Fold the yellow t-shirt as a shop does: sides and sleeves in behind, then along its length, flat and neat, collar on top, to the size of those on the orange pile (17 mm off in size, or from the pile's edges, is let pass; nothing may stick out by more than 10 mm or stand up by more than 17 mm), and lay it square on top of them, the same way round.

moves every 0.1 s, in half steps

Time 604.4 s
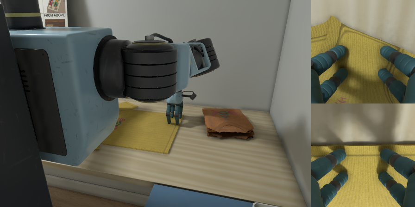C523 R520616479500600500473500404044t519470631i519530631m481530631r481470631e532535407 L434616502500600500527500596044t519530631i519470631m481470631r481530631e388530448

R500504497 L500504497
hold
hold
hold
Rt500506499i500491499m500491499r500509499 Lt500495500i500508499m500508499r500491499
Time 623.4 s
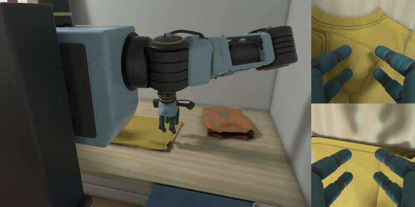C523 R513604438509594533475535410030t519477631i519523631m481523631r481477631e572526386 L426604462509594533525466590030t518523631i519477631m481477631r481523631e348529443

R497496494
hold
hold
L501500501
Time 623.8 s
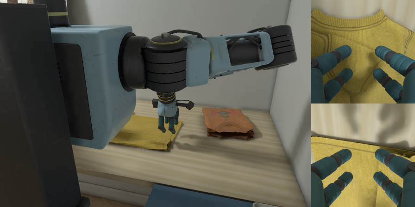C523 R513604439509594533475534409030t519477631i519523631m481523631r481477631e571526386 L426604463509594533525466591030t518523631i519477631m481477631r481523631e348529443

hold
hold
hold
hold
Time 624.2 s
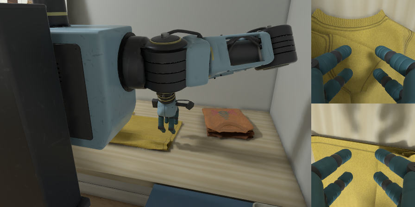C523 R513604438509594533475534410030t519477631i519523631m481523631r481477631e571526386 L426604462509594533525466590030t518523631i519477631m481477631r481523631e348528443

R503500509497500500500t500504500i500496500m500496500r500504500 L510498513499504501500t500496500i500504500m500504500r500497500
R505498520496500501500t500507498i500489497m500490497r500510497 L517498526494510503500t500493498i500511497m500511497r500489497
R507496530491500503500t500503500i500496500m500497500r500503500 L526498538493514504500t500497500i500503500m500503500r500497500
R510496538490502504500 L531498548491516506500t500490497i500515495m500515495r500485495
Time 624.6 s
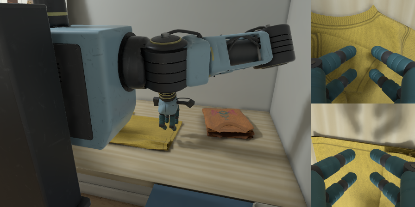C523 R514604441509595531475532409018t519482630i519517630m481517630r481483630e571526387 L428604466509595530530468590019t518518630i519483630m481483630r481516630e351528445

R509498544487502504500m500502501r500498501 L539496557490520504500t500501501i500498501m500498501r500503501
R511498551487502504500 L543494567489524506500
R512498555484502504500i500501500 L549496575487528507500
R515496561482502504500 L553496583486532508500i500496501m500496501e579488543
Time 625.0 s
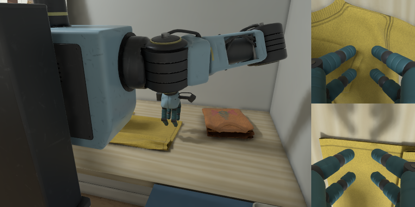C523 R516604450506598521473522406021t519481631i519519631m481519631r481481631e569525392 L437604478508597521545478586020t518519631i519482631m481482631r481518631e359526451

R514496562480502505500e473494544 L557498587483534508500
R514496562479502507500e470494546 L560496590483536508500
R512498558482502507500 L559496588483534508500e600510536
R512504552483502505500 L556500583486532508500e603522531
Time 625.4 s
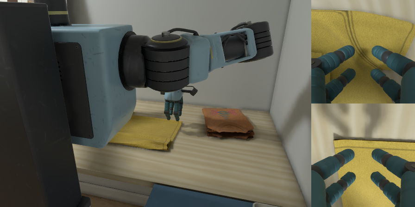C523 R519604461503600508471509405022t519481631i519519631m481519631r481481631e564524399 L447603494506600508563490577022t518519631i519481631m481481631r481519631e375525458

R509516544487500504500 L549510573489528508500
R510524538491500503500 L543520564491522506500
R507532530494500503500 L535532553494516506500
R505532526496502501500 L529538544497514506500
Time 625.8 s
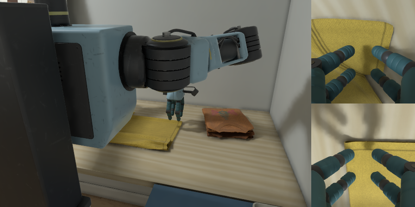C523 R520608468500600502471502404022t519481631i519519631m481519631r481481631e560527405 L455607505502600501573498569022t518519631i519481631m481481631r481519631e391530461

R503530520496502501500 L522536534497512506500
R503526514497500500500 L517532528499508504500
R500516508 L508520517500504503500
R500508503 L503510506501502501500
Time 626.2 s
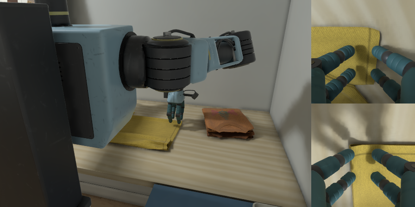C523 R521612471500600500471500404022t519481631i519519631m481519631r481481631e557530408 L458612510500600499576500565022t518519631i519481631m481481631r481519631e403536460

hold
L497500497
hold
L499500499
hold
R499498499
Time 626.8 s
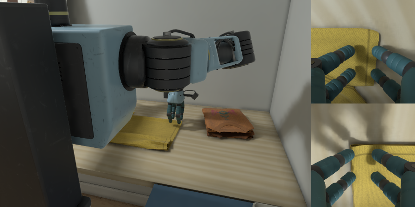C523 R521613471500600500471500404022t519481631i519519631m481519631r481481631e557530408 L458613510500600500576500565022t518519631i519481631m481481631r481519631e403536460

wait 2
R493504499 L496504496
R487510498 L494510494
R487516498 L494516494
R492518497 L496518496
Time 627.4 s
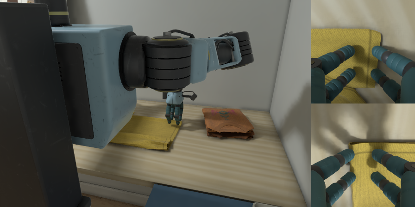C523 R519614471500600500471500404022t519481631i519519631m481519631r481481631e556531409 L458614510500600500576500565022t518519631i519481631m481481631r481519631e403536460

R497516497 L497516497
R500512497 L500512497
R500508497 L500508497
R499506499
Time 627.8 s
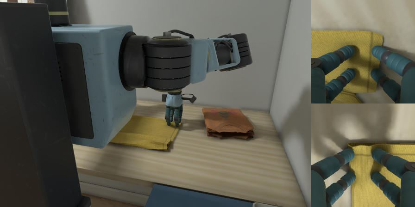C523 R519616471500600500471500404022t519481631i519519631m481519631r481481631e555532409 L458616509500600500576500565021t518519631i519481631m481481631r481519631e403538460

L499504499
Rt500506500i500495500m500496500r500505500 L499504499t500495500i500504500m500504500r500496500
R500504497 L497504497
R499504496t500506500m500496500r500505500 L494504494t500495500i500504500m500504500r500496500
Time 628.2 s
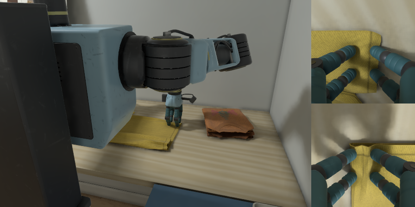C523 R519617471500600500471500404015t519485631i519516631m481516631r481484631e555532409 L458616509500600500576500565016t518515631i519483631m481483631r481517631e404538460

R499504493t500506500i500495500m500496500r500505500 L493504493t500495500i500504500m500504500r500496500
R497504491t500506500i500495500m500496500r500505500 L493504493t500496500i500504500m500504500r500496500
R497504491t500506500m500496500r500505500 L493504493t500496500i500504500m500504500r500496500
R497504491t500506499i500495500m500496500r500505500 L492504494t500496500i500504500m500504500r500496500
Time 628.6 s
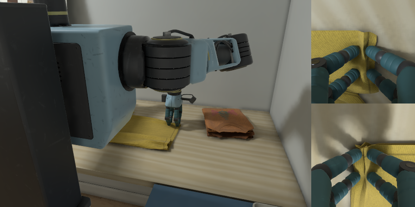C523 R519616470500600500471500404004t519492632i519512631m481512631r481489631e556532409 L457617509500600500576500565006t518510631i519488631m481488631r481512631e402538460

R497504491t500506500i500495500m500496500r500505500 L492504494t500496500i500504500m500504500r500496500
R497504491t500506500i500495500m500496500r500506500 L492504494t500496500i500504500m500504500r500496500
R499504493t500501499i500495500m500496500r500506500 Lt500496500i500504500m500504500r500496500
Ri500499499m500495500r500506499 Lt500501500i500505500m500504500r500496500
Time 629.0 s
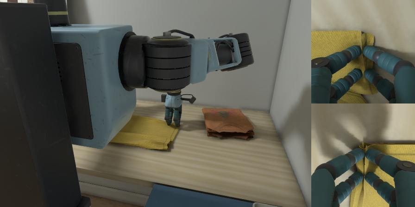C523 R518616469500600500471501404001t519494633i519510632m481510631r481493632e556532409 L456616508500600500576500565001t518507631i519490631m481492631r481509631e400537460

Rm500494500r500507499 Lm500504500r500495500
Rt500509497i500490496m500491496r500511495 Lt500494498i500508497m500507497r500492497
Rt500520490i500473485m500475485r500528483 Lt500482491i500524486m500524486r500476486
Rt500529481i500460471m500462470r500540467 Lt500472483i500536472m500536472r500463472
Rt500531478i500457465m500459465r500543462 Lt500469479i500541466m500540466r500459466
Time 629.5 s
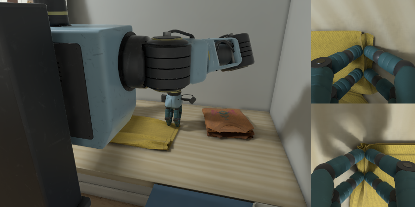C523 R518616469500600500471500404000t519494632i519510631m481509632r481494632e556532408 L456616508500600500576500565000t518508631i519492631m481493631r481509631e400537460

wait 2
R500500497 L497498497501500501500
R500496497501500499500 L499488496506500503500
R499494496504500499500 L499478496510500504500
R499490496507500499500 L497470494516498504500
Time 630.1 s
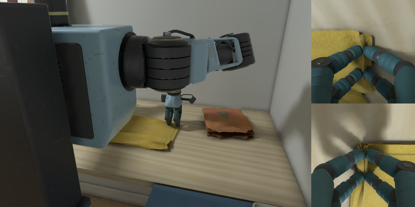C523 R518616468500600502471502404000t519494632i519510631m481509632r481494632e557532408 L456614508498600504576499565000t518508631i519492631m481493631r481508631e399536461

R499488496507500499500 L496464490518498504500
R499486493507500499500 L497460486520496506500
R499486493509500497500 L497458483521496507500i500540466
R497484491510500499500 L495458480523494509500
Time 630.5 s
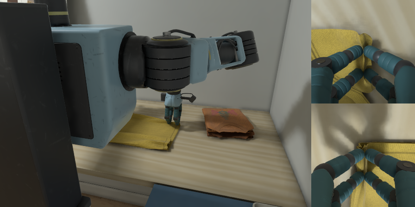C523 R518614468501600506471506405000t519494632i519510631m481509632r481494632e558530406 L455609506495599514575494566000t518508631i519492631m481493631r481508631e395530461

R497484491510500499500 L495458474523492509500
R497486491510500499500 L493460473523490509500
R496490493 L495472480
hold
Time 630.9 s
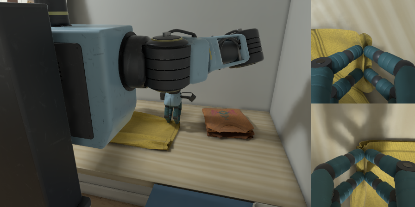C523 R518612467502599511471512405000t519494632i519510631m481509632r481494632e560529404 L454602503490596527572488568000t518508631i519492631m481493631r481508631e392524461

L499496496
hold
hold
L499498499501500501500
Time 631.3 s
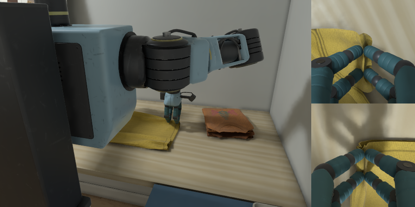C523 R518611467502599511471511405000t519494632i519510631m481509632r481494632e560529404 L454602503489596527572488568000t518508631i519492631m481493631r481508631e392523461

hold
hold
hold
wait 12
R500490494504500499500 L497486486507496501500
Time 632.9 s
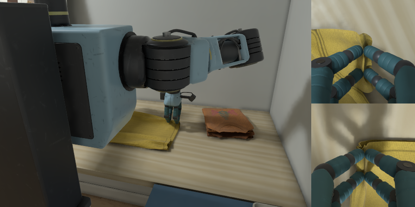C523 R518611467502599511471511405000t519494632i519510631m481509632r481494632e560529404 L454602503489595528572489568000t518508631i519492631m481493631r481508631e393523461

R499482490507500499500 L495474474514490506500
R496478487510500499500e509484489 L492466463518486507500
R494480486510500499500 L491466459520482509500e507468496
R496486484511500497500 L489470457518480510500
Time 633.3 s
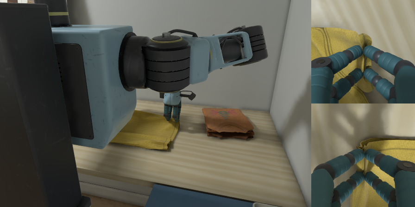C523 R517609465503599516471516406000t519494632i519510631m481509632r481494632e562526402 L453597498484592535568484572000t518508631i519492631m481493631r481508631e392519460

R496488484510498496500 L488472456517480509500
R496490484509498497500 L488476453515478507500
R496490484509500497500 L486480452514476506500
R495490483510500499500 L488482450513474507500
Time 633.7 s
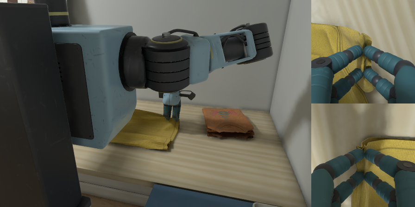C523 R517607463505598521472521406000t519494632i519510631m481509632r481494632e564525400 L451593491476588541560480577000t518508631i519492631m481493631r481508631e394515460

R495492483511500497500 L488484450511472506500
R495494483510498499500 L486488449510472504500
R495494483509498497500 L486492449510470502500
R495496483509498497500 L485496448508470500500
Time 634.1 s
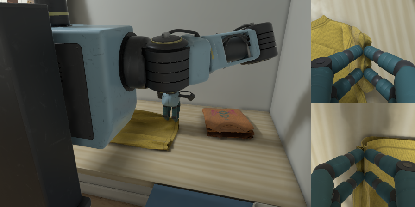C523 R516606461506596528473528408000t519494632i519510631m481509632r481494632e565525397 L448590482466584543546475585000t518508631i519492631m481493631r481508631e397514460

R493496482510500496500 L485498448509470497500
R493498482510500496500 L485502448507470496500
R495500483510500496500 L486506449507472493500
R495502483510500496500 L486510449507472490500
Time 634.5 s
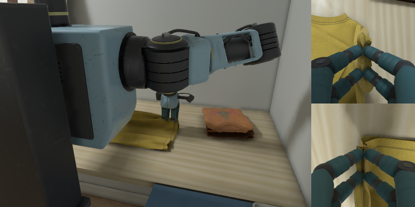C523 R515605458508594533474534410000t519494632i519510631m481509632r481494632e567525395 L446590473460582540529470591000t518508631i519492631m481493631r481508631e398514460

R495502483510500496500 L485512450507474490500
R495504483509500497500 L486516452507474487500
R496504484510498499500 L485518453509476486500e500504500
R496506484510498499500 L486522455510478485500e496508501
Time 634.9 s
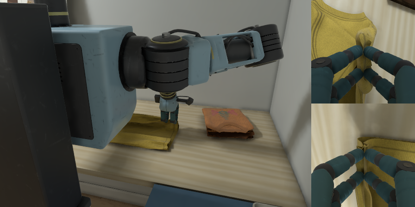C523 R515606455509592538475539412000t519494632i519509631m481509631r481494632e567526394 L444593465460583538513464592000t517508631i519492631m481493631r481508631e397516460

R494506486511500497500 L486524457510480485500e496508501
R494506486510500496500 L486528460511482483500e494518503
R494506489510500496500 L488528465511484483500
R497506491 L490520476507488487500
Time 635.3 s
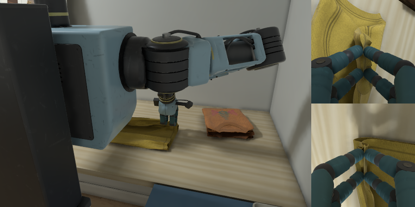C523 R514607454511590543475545414000t519494632i519509631m481508631r481494632e568528393 L442597459464584540500457591000t517508631i519492631m481493631r481508631e397518460

L496510487
hold
R499498499
hold
hold
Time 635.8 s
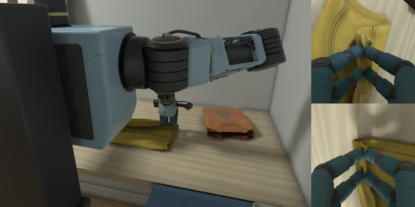C523 R514608453511589545476546415000t519494632i519509631m481508631r481494632e568528393 L441599457466585540495456590000t517508631i519492631m481493631r481508631e396519460

hold
hold
L497500500
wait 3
R499500499501500499500 L500500506
L503500511501502501500
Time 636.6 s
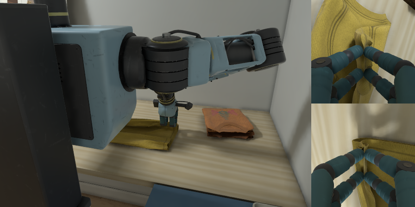C523 R514608453512588545476547415000t519494632i519509631m481508631r481494632e568528393 L441599458466585540495456590000t517508631i519492631m481493631r481508631e396519460

R497500497 L504500521500502503500
R497500497503500500500 L508500528499504504500
R497500497504500499500 L510500535499504504500
R499500499504500499500 L511500540499504504500
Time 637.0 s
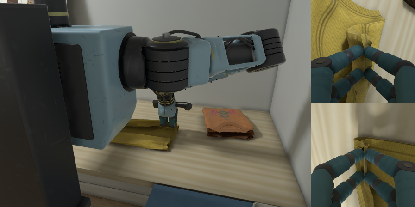C523 R514608453512588547476548416000t519494632i519509631m481508631r481494632e568529393 L443599463464584540498456590000t517508631i519492631m481493631r481508631e397519460

R500500497504500499500 L508500540499504504500
R500502497504500499500i500458466 L508500537
R499502496506500497500 L507500530500502503500
R497502497506500497500 L505500523
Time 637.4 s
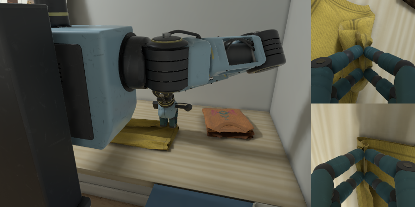C523 R514608453513586549477551417000t519494632i519509631m481508631r481494632e568529393 L444600469463584540500457590000t517508631i519492631m481493631r481508631e397519460

R497502497506500497500 L501504510501500499500
R499502499507500499500 L497508497504500496500
R497502497507500499500e500498503 L494512489507498493500
R497500497507500499500 L493514484509496492500
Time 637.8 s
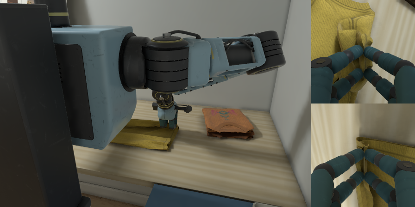C523 R514609453514584552477554419000t519494632i519509631m481508631r481494632e568530393 L444601469465584542499455589000t517508631i519492631m481493631r481508631e397520461

R497500497507500499500 L492518483510494490500
R500502497506500497500 L490522479510492490500
R500502497506502497500 L489524474511492486500
R499502499506502497500 L489526472513490485500e499510501
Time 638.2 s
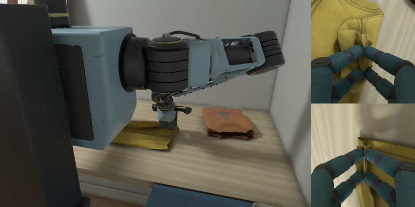C523 R514609453515582555478557421000t519494632i519509631m481508631r481494632e568530393 L443605466469583545492450586000t517508631i519492631m481493631r481508631e397522461

R499502499506500497500 L488526470511492483500
R497502497506500497500 L488526470511494483500
L489522472511496483500
R497500497504500499500 L490520473510496485500
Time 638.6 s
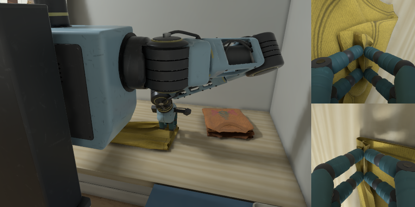C523 R514609453516580557478559423000t519494632i519509631m481508631r481494632e568531394 L441609461475583550483445582000t517508631i519492631m481493631r481508631e396524461

R499500499 L492516477509496486500
R499500499504500499500 L493514482507496487500
R500500497 L494510486506496489500
L494508486506498492500
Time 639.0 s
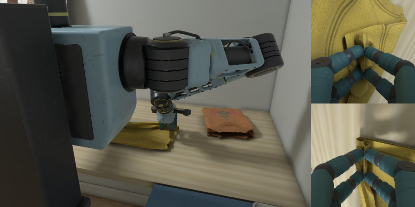C523 R514610452517579559479561424000t519494632i519509631m481508631r481494632e568532394 L440612458480582553477443579000t517508631i519492631m481493631r481508631e395527461

R499500499
R499500499 L497502494
hold
hold
L500492503497502503500
